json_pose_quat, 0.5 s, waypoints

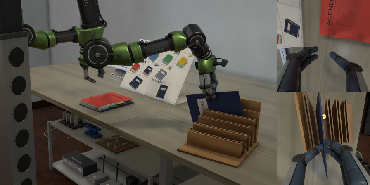R 355 -626 172, -8 -25 -97, -99 15 4, 0, tips 0 -7 143, 12 6 146, -12 6 146. L 568 38 104, 48 -16 -86, -82 27 -50, 29, tips 0 24 145, 12 -23 147, -12 -23 147. Base. Camera -968 -1007 565, 85 44 -28, 47 -88 2
{"right": {"position": [0.355, -0.626, 0.172], "rotation": [0.111, 0.648, -0.750, 0.070], "gripper": 0.000, "thumb": [0.000, -0.007, 0.143], "index": [0.012, 0.006, 0.146], "middle": [-0.012, 0.006, 0.146]}, "left": {"position": [0.568, 0.038, 0.104], "rotation": [0.153, -0.567, 0.781, -0.211], "gripper": 0.029, "thumb": [0.000, 0.024, 0.145], "index": [0.012, -0.023, 0.147], "middle": [-0.012, -0.023, 0.147]}, "base": [0.000, 0.000, 0.000]}

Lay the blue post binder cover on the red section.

{"right": {"position": [0.357, -0.635, 0.194], "rotation": [0.109, 0.648, -0.750, 0.070], "thumb": [0.000, 0.019, 0.127], "index": [0.012, -0.020, 0.130], "middle": [-0.012, -0.018, 0.132]}, "left": {"position": [0.568, 0.039, 0.104], "rotation": [0.151, -0.566, 0.782, -0.210], "gripper": 0.030, "index": [0.012, -0.022, 0.146], "middle": [-0.012, -0.022, 0.146]}, "base": [0.000, 0.000, 0.001]}
